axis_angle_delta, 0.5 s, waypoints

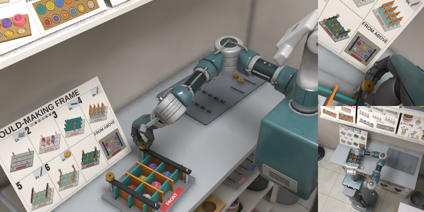R 492 152 96, -1 1 -100, 100 -2 -1, 19, tips 15 31 123, 24 65 125, 6 64 125, -10 42 56, -22 42 51. Base. Camera -220 868 1034, 53 -59 -61, -75 -66 -1

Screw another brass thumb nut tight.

position: 0.2 0.1 -0.1; rotation: -0.01 0.00 -1.00 69.9; gripper: 0.4; thumb: 0.4 3.3 -1.5; index: -0.3 -1.9 -0.7; middle: 0.0 -1.8 -0.8; ring: 0.0 0.0 0.0; little: 0.1 0.0 0.0
base: 0.0 0.0 0.0
